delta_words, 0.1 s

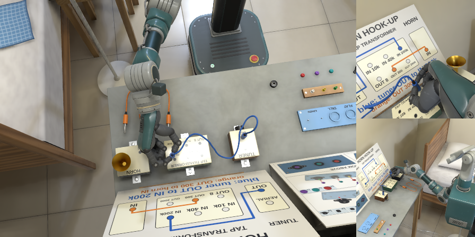R -36 743 112, 68 54 -50, -60 0 -80, 3, tips 18 33 106, 18 58 107, 6 44 65, -10 42 58, -22 41 53. Camera 835, -3 96 28, 100 3 0

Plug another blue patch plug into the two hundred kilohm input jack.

R right 4 down 1 near 3 tipaway 0 close 3t500501499i500497498m500501500r500499500l500500500
